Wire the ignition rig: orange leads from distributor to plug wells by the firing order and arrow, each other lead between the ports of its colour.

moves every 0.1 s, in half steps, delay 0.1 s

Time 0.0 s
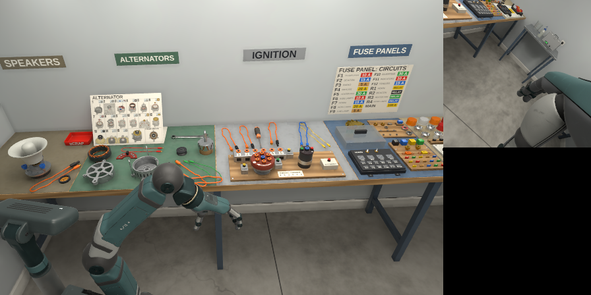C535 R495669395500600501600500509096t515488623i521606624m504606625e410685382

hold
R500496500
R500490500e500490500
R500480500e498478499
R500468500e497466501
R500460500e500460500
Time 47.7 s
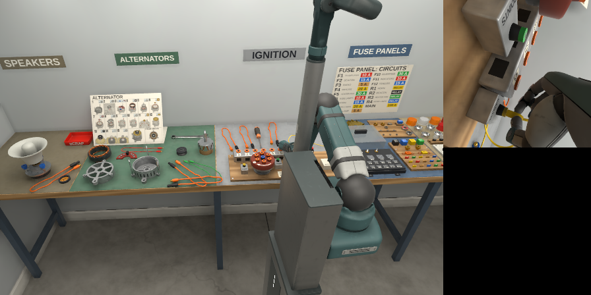C535 R591737587549549572419496558000t515537606i518559608m507545563e594628498

Rt502494501i500504499m500499506
Rt502497500i500501500m500500507
R499496497i500499500m500500506
R494486490i500499500m500500505
R488476483500498500500m500499504
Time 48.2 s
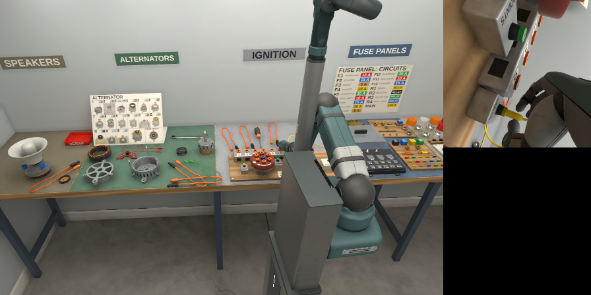C535 R591737586549549572419496558008t517531607i518564608m507544571e594628498

R488468479500498500500m500500502
R488462479500498500500
R487444480500496500500
R487422480
R489406481500498500500
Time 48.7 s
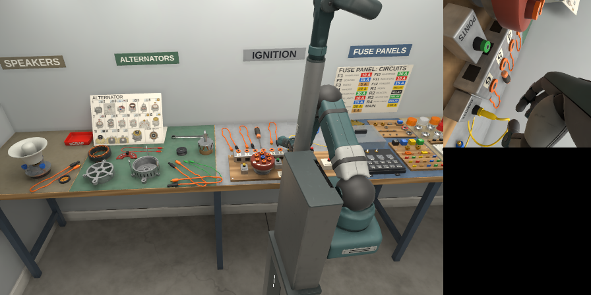C535 R587724581547549573417496556007t517531607i518563608m507544574e592618492

R489398481500498500500
R488396483500498500500
R490402484500498500500
R495440491
R501480498
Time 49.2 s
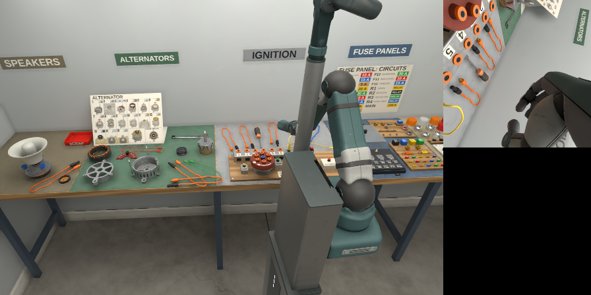C535 R584698576545549575416496554007t517531607i518563608m507544574e593598475

hold
hold
B500500501
B500500508
B500500522
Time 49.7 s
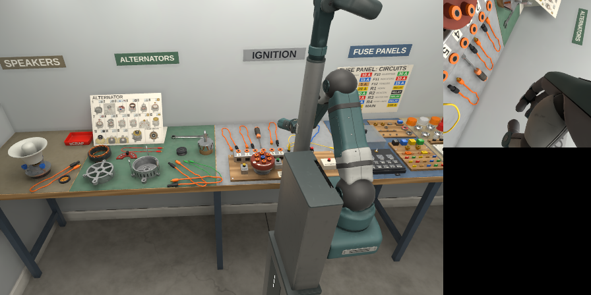C535 R584697576545549575416496554007t517531607i518563608m507544574e593597473

R497500501 B500500539
R496500500 B500500552
R496500498 B500500561
B500500567
B500500570
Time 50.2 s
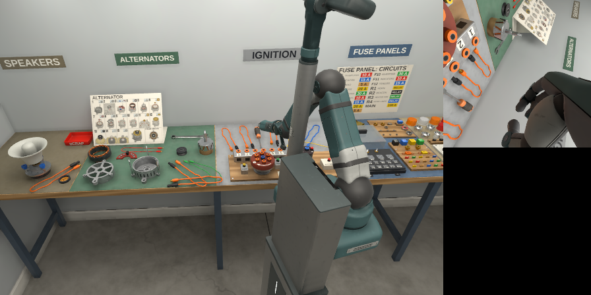C535 R555697573531549582407496538007t517531607i518563608m507544574e585597474

B500500568
B500500563
R500500500500500500500 B500500555
B500500543
B500500529
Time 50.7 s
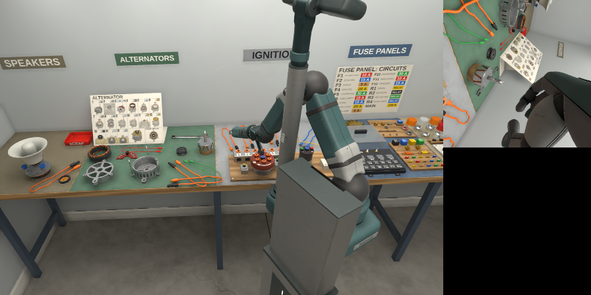C535 R519697561511549587401496515007t517531607i518563608m507544574e571597472

R503500499 B500500513
R504500500 B504500504
B513500504
B525500510
B536500515
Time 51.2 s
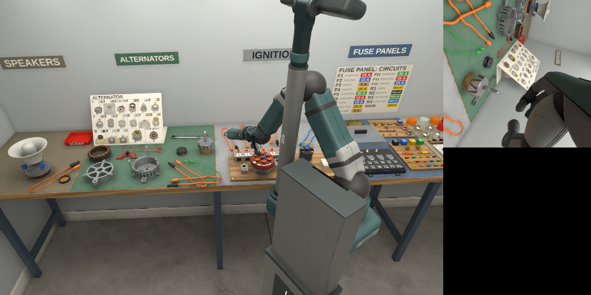C535 R516697560507549587401496510007t517531607i518563608m507544574e570597472

B545501519
B552501523
B559501525
R500500500 B563501526
B565502528
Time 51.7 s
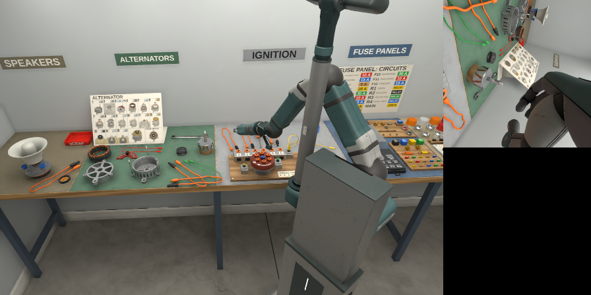C535 R528697570500549587400496502007t517531607i518563608m507544574e587597485

B565502528
B563502526
B560501524
B554501522
R500498500 B546501520
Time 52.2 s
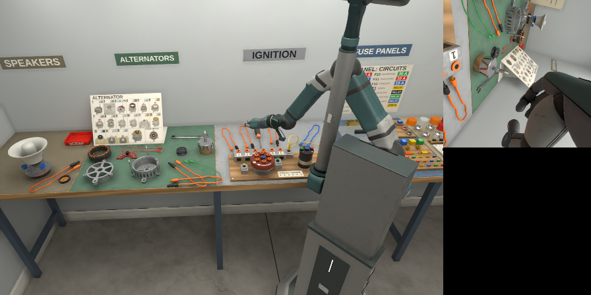C535 R541697583491549587400496492007t517531607i518563608m507544574e609597505

B538501517
R498500499 B528501512
B517500506
hold
hold
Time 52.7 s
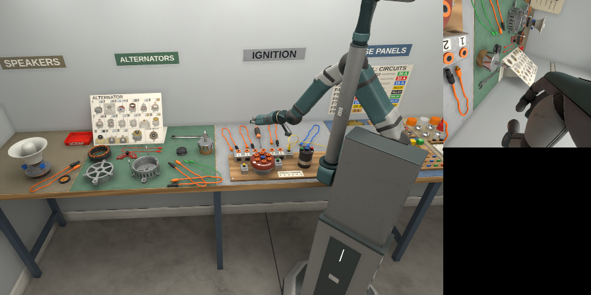C535 R546697590487549586401496487007t517531607i518563608m507544574e619597517

hold
hold
hold
hold
R507500499500500496500i500499500
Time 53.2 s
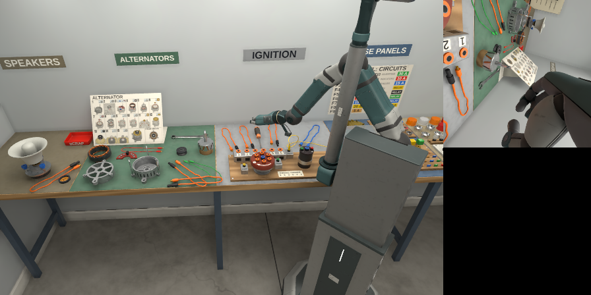C535 R546697590487549586401496487007t517531607i518563608m507544574e620597517

R546498507492500474500
R587496513485500453500
R608496512479498443500
R611496514475496441500
R614498517471496441500
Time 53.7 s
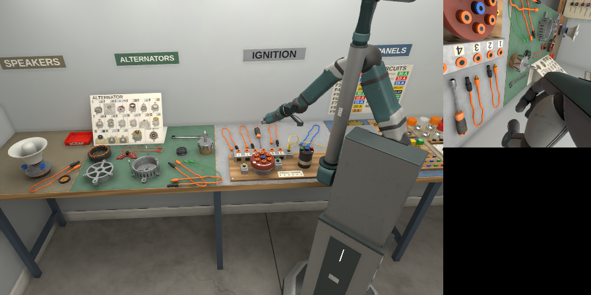C535 R565697592505560580406529485007t517531607i518563608m507544574e628590514

R617498519465494443500
R619496520461494448500
R621496521458492453500
R623498522452492457500
R625500522448492461500
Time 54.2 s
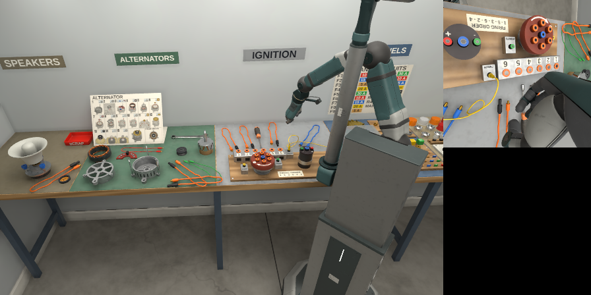C535 R597697595533574559431561462007t517531607i518563608m507544574e637588516

R626498525445492467500
R626500523442492474500
R623504522438494481500
R615514520439496488500
R594544517443496495500
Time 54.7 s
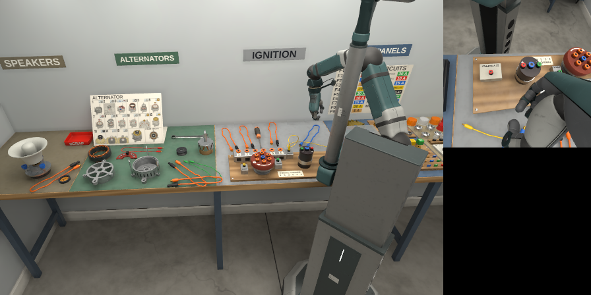C535 R632697600550585519450545426007t517531607i518563608m507544574e641599536

R572574512450496498500
R542594509462496501500
R520602505472496502500
R511602501479496501500
R510600503481496502500
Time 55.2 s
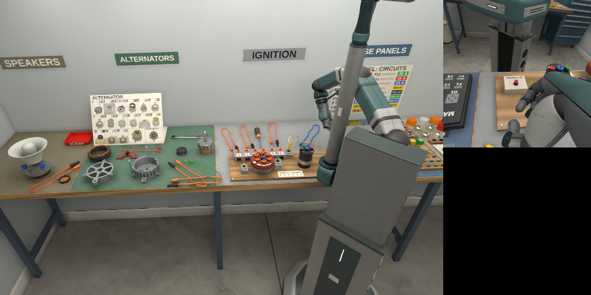C535 R647720602549586487453514413007t517531607i518563608m507544574e646626558

R512600503482496505500
R512598503484496506500
R506588501490498502500
R503572499
R498540499500500500500
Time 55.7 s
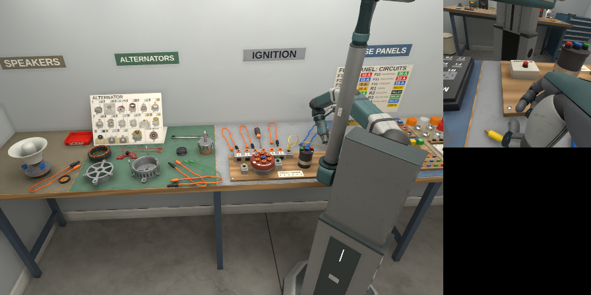C535 R650745602548585476455500410007t517531607i518563608m507544574e647655566

R498512499
hold
hold
R522508500500504500500
R541518502499508502500
